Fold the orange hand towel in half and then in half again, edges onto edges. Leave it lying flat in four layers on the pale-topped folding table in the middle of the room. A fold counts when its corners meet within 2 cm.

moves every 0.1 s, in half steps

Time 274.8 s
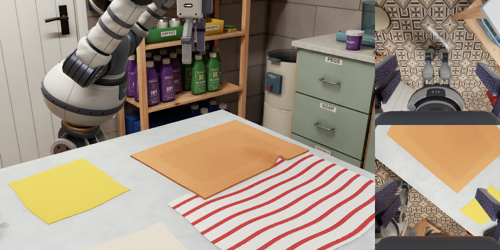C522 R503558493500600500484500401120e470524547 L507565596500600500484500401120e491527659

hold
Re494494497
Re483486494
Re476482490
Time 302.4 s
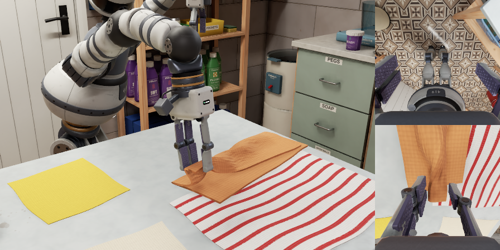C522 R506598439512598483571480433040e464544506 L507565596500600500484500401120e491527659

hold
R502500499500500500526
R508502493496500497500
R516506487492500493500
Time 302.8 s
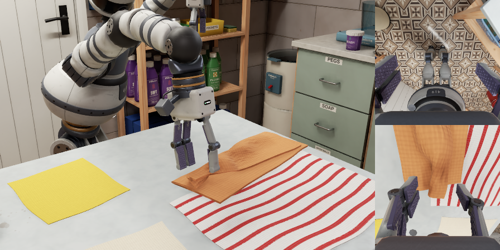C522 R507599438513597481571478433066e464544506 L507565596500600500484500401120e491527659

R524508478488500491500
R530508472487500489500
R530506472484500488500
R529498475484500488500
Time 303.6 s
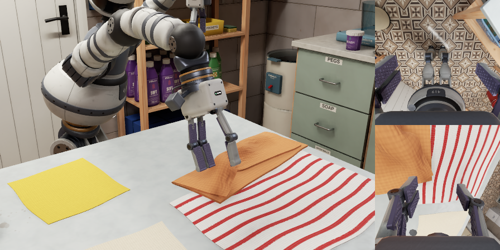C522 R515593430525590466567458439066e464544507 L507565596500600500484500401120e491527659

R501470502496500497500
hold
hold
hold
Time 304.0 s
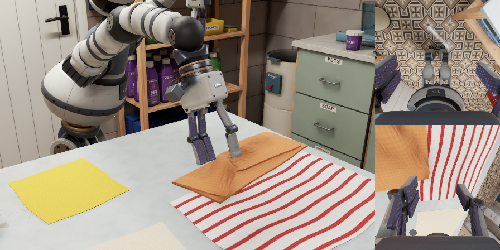C522 R516589431526590464567456440066e464542508 L507565596500600500484500401120e491527659

R511500517504514495490
R526502536510528490500e524490530
R541502553515540485500
R548502563519548480500
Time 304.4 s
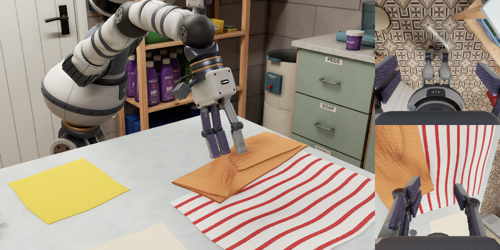C522 R522590439526590465547457423056e468540513 L507565596500600500484500401120e491527659

R551504568521552480500
R551502568521554480500
R554502569519554480500
R554504569520554482500
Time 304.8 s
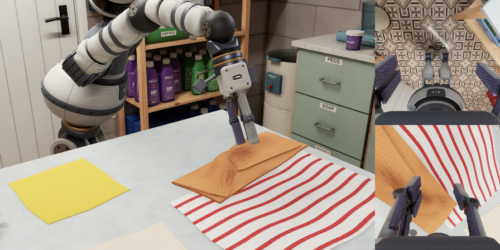C522 R534590454527591467505465407056e475539523 L507565596500600500484500401120e491527659

R553504567522554481500
R551504568522554481500
R551502568522554481500
R552502570520554482500
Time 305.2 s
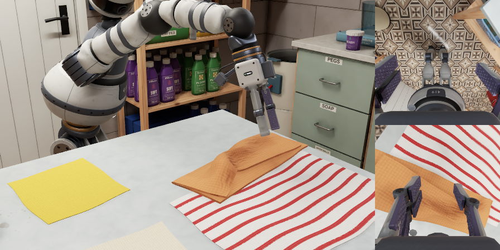C522 R545591468526592470462481409056e481541531 L507565596500600500484500401120e491527659

R553504567520554482500
R553508567519554480500
R549524564520552482500
R546540559518548483500
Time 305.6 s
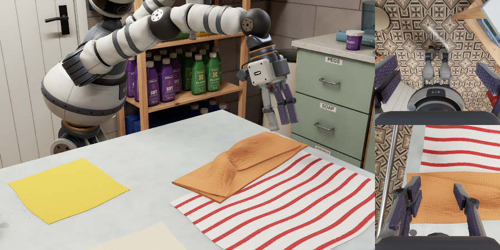C522 R556595482527592472429499430056e486546538 L507565596500600500484500401120e491527659

R535548543514536488500
R521544525510522492500
R508526511
R502508504502502499500
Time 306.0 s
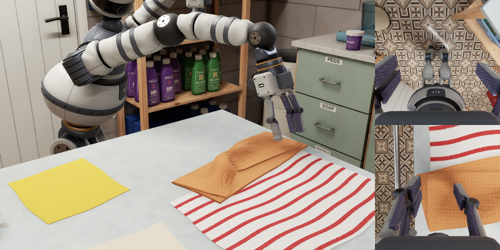C522 R561602487527592473419506441056e489551541 L507565596500600500484500401120e491527659

hold
hold
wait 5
R501506497
R501516497
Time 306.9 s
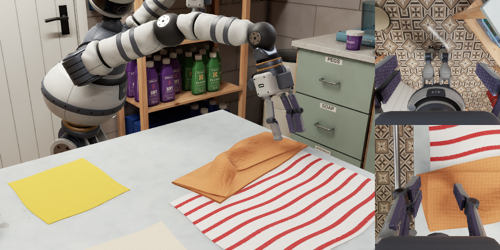C522 R561602487527592473420506441056e489551541 L507565596500600500484500401120e491527659

R502522499
R501520502
R500514500
R500508500
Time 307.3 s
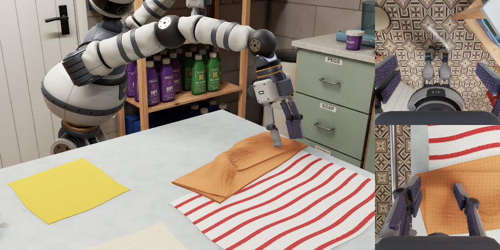C522 R561606487527592473420506441056e490552541 L507565596500600500484500401120e491527659

R500506500502500499494
hold
R500504500
hold
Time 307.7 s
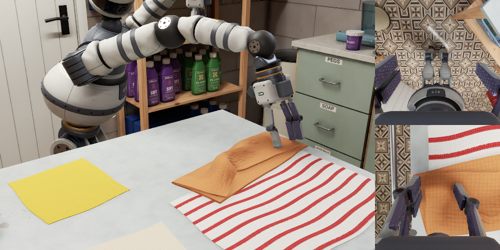C522 R561607487528592473420507441056e490552541 L507565596500600500484500401120e491527659

R500506500501500502500
hold
R500504500502500499491
R499504498
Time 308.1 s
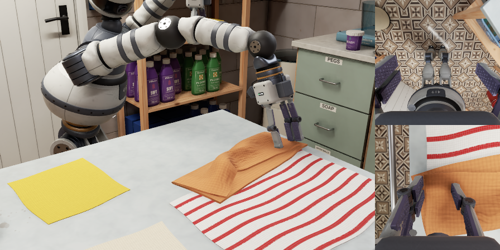C522 R560607487527593473420506441043e490552541 L507565596500600500484500401120e491527659

R496506497502500499493
R495506496504500498500
R495504496503498496490
R494504494503498496490
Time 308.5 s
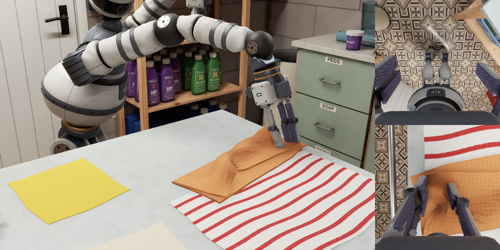C522 R559607486528592474420508440030e489551541 L507565596500600500484500401120e491527659

R495506496504500495490
R494506494
R493506495502500499490
R492508493501500502490
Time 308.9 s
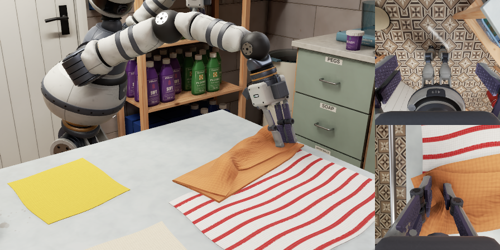C522 R558607485531592476420511440019e488549541 L507565596500600500484500401120e491527659

R489508492501500502491
R487508489501500502492
R488508491500500500495
R492508493498500501495
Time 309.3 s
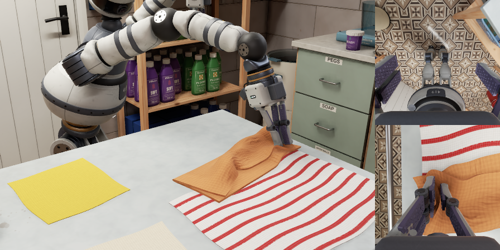C522 R556607484531592476421511440009e487547541 L507565596500600500484500401120e491527659

hold
R498508496
hold
hold
hold
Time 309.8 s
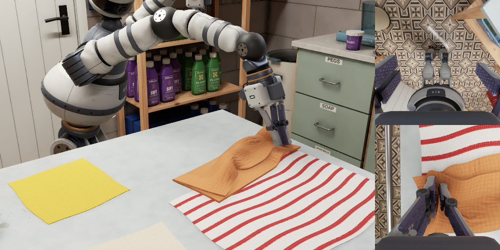C522 R556607483531592476421511440005e487547541 L507565596500600500484500401120e491527659

R505492502504496503500
R510480506506492503500
R514474508507490501500
R514474508507490501500
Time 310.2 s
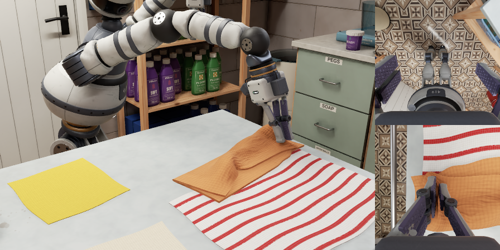C522 R558603484530593480423512437005e487548538 L507565596500600500484500401120e491527659

R510484506
hold
R502500499
hold
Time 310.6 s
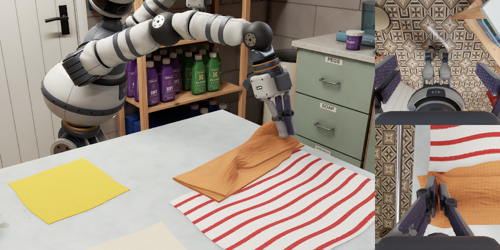C522 R559601485531594483425513435005e487550535 L507565596500600500484500401120e491527659

hold
hold
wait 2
R499502503
hold
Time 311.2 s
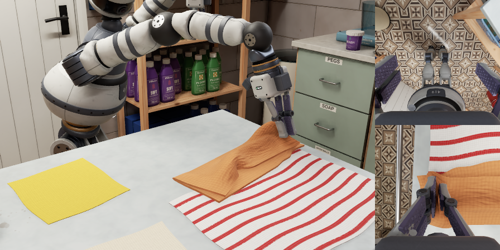C522 R559601485531594483425513435005e487549535 L507565596500600500484500401120e491527659

hold
hold
R503484501499494498500
R505470504496488497500
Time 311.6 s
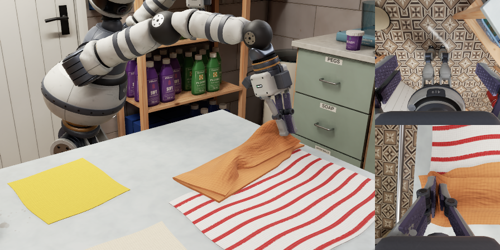C522 R559600485531593483426513434005e487549535 L507565596500600500484500401120e491527659

R503462505494486497500
R503464505494486497500
R505464504494488497500
R505468504495490496500
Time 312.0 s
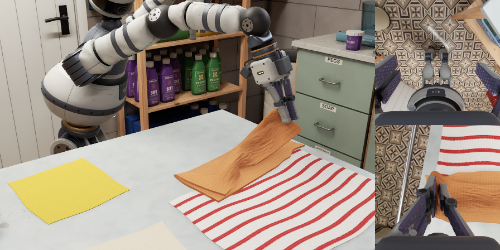C522 R560591487536592482434511426005e485545536 L507565596500600500484500401120e491527659

R504480503496494497500
hold
hold
hold
hold
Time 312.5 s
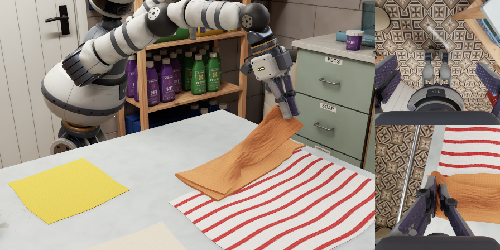C522 R560590487537591481435511425005e484544536 L507565596500600500484500401120e491527659

R501500502495486503500
R503502501489472506500
R503502501487466505500
R503504501487466505500
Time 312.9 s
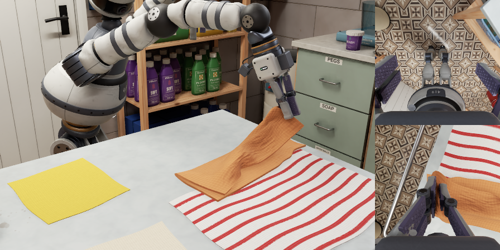C522 R561590487537591482446505416005e484544536 L507565596500600500484500401120e491527659

R503502501485466506500
R503502501485466506500
R503502501487468505500
R503502501489472504500
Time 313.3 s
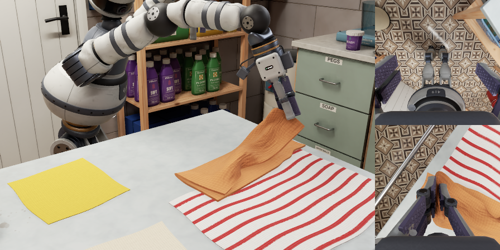C522 R561591487538591482471492404005e484544536 L507565596500600500484500401120e491527659

R502500499493482504500
hold
R500500500
hold
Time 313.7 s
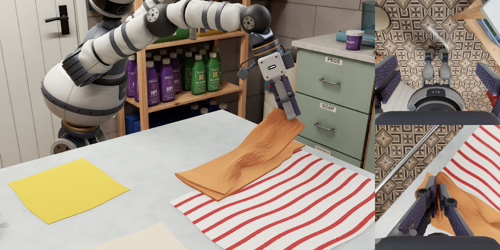C522 R561591487538591482479489403005e484544535 L507565596500600500484500401120e491527659

hold
hold
hold
R499508503504510500500
R497514506509522500500
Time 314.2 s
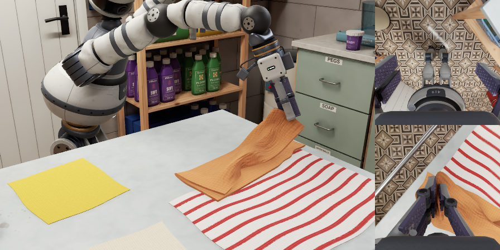C522 R561591487537591482476490403005e484544535 L507565596500600500484500401120e491527659

R496518509513526499500
R498518508513526499500
R497518506513528499500
R495516507512528500500
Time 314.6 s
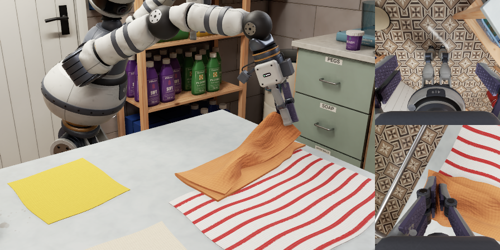C522 R561595489534593483455501411004e485545536 L507565596500600500484500401120e491527659

R496516509512526500500
R498516508510524501500
R499510503505514502500
hold
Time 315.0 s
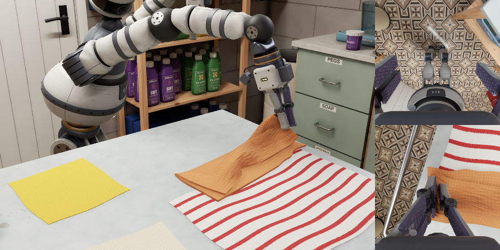C522 R560598490531594484443505418004e486547537 L507565596500600500484500401120e491527659

hold
hold
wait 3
R500502500512500493500
R501504497522500486500
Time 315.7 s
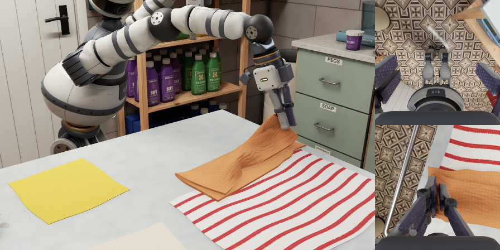C522 R560598490533594487443509418004e486547536 L507565596500600500484500401120e491527659

R503504494525500484500
R503504494527500483500e489502467
R503504496527498483500
R503506496526498486500
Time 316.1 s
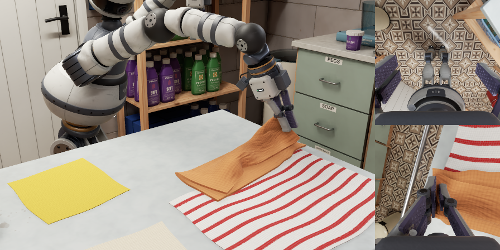C522 R561599489543590503446528421004e483546529 L507565596500600500484500401120e491527659

R502506495526500486500
R502506495525500487500
hold
hold
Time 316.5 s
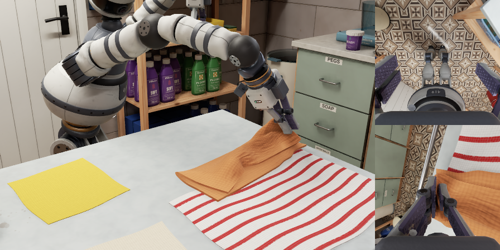C522 R561600488552583519450548428004e480549522 L507565596500600500484500401120e491527659

R501500502502500499500
hold
hold
hold
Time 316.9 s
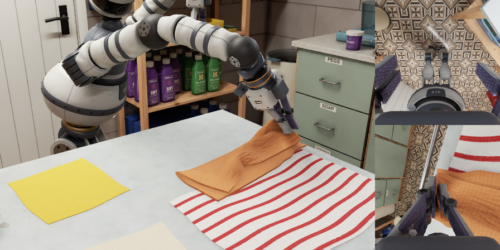C522 R561600489552583520450548428004e480549522 L507565596500600500484500401120e491527659

R494504494498498501500
R489508488497498504500
R488510491
R492506493501500502522
